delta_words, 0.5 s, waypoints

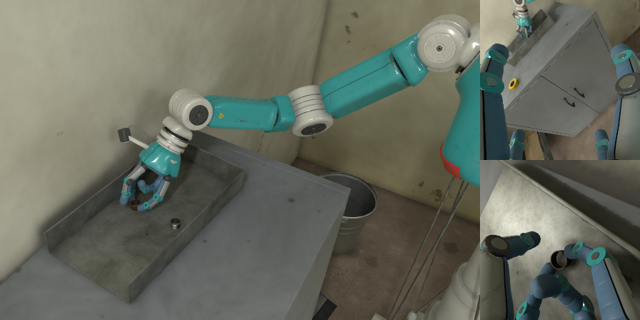R -146 715 734, -45 77 -45, 54 63 55, 6, tips 0 -36 123, 15 0 125, 0 -17 79, -15 0 125. L 523 530 420, -71 43 56, 59 -7 80, 126, tips 0 73 123, 73 0 123, 0 -73 123, -73 0 123. Camera 734, 5 63 78, 100 -8 0

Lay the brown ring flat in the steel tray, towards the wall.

R right 0 close 1t500500500i506500500m500500500r494500500 L tipaway 0
